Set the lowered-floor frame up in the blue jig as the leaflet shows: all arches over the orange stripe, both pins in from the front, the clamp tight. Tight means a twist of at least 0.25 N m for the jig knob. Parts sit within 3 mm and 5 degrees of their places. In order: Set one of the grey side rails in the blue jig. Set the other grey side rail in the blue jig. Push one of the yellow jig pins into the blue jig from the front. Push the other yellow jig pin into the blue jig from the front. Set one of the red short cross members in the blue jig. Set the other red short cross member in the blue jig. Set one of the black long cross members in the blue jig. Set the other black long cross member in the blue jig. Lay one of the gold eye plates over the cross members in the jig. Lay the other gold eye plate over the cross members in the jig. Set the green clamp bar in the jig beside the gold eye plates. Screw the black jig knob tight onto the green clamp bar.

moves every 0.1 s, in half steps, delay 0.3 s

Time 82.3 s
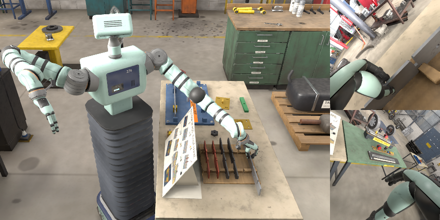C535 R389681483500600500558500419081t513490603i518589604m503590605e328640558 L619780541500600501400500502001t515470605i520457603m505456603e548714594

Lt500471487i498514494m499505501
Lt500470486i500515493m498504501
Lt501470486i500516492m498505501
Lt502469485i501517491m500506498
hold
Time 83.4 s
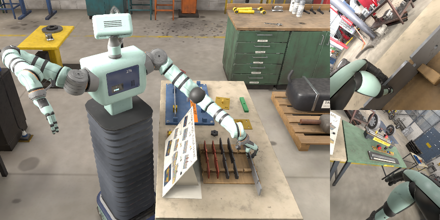C535 R389681483500600500558500418081t513490603i518589604m503590605e328640558 L619780540500600500400500502000t511467605i516455605m501454607e548714594

L499480504
L499474502
L497470500
L497468500
L497462500
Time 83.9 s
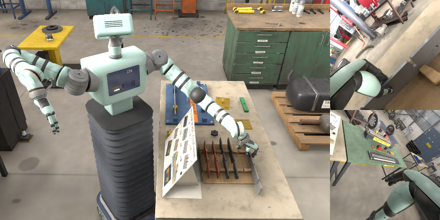C535 R389681483500600500558500418081t513490603i518589604m503590605e328640558 L619779540500600501400500502000t511467605i516454605m501454607e548715595

L497466500
L497476500
hold
L497488503
hold
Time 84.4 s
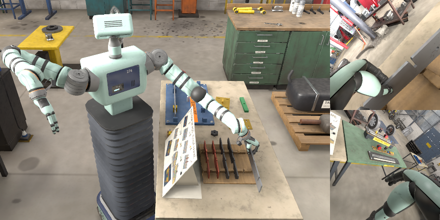C535 R389681483500600500558500418081t513490603i518589604m503590605e328640558 L619773540500600500400500502000t511467605i516454605m501454607e549715598

hold
hold
hold
hold
hold
